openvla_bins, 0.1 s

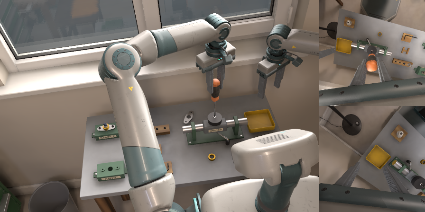R 442 -66 1293, 12 66 74, -82 49 -30, 80. L 205 -69 1178, 12 66 74, -88 41 -23, 31. Base. Camera 1151, -11 -66 -74

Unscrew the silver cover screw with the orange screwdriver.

128 128 128 128 128 128 158 127 128 128 123 102 98 43 128 128 128
